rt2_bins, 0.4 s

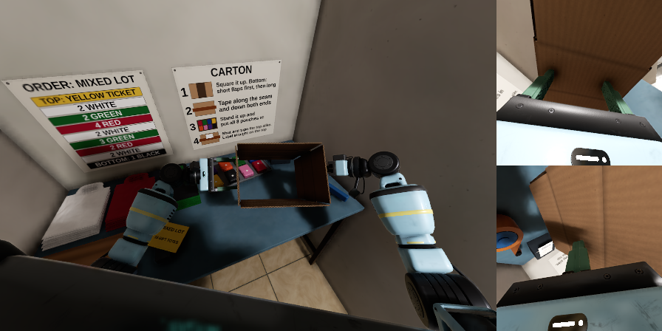R 581 -159 227, 35 79 -50, -63 59 50, 0. L 522 131 222, 34 -93 -15, -74 -17 -65, 90. Base. Head 9 41. Camera 95 12 650, 74 11 -66, 15 -99 0

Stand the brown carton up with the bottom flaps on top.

0 145 129 122 127 128 132 252 143 129 123 114 185 130 45 128 128 128 128 128
